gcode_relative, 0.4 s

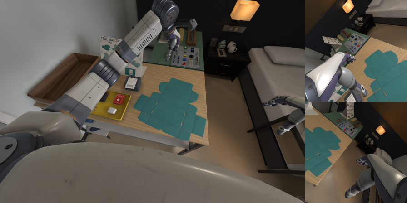R 369 -403 1240, 0 0 -100, 100 0 0, 96, tips 15 -12 123, 21 106 124, 4 106 125, -13 107 122, -28 104 102. L 653 15 1266, -8 1 -100, -94 32 7, 96, tips 15 12 123, 21 -106 124, 4 -106 125, -13 -107 122, -28 -104 102. Base. Head 11 57. Camera 118 13 1602, 53 11 -84, 20 -98 0

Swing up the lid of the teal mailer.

T2 G91 G1 X6.5 Y63.4 Z-114.9 A1.4 B3.0 C-9.6 S96.0
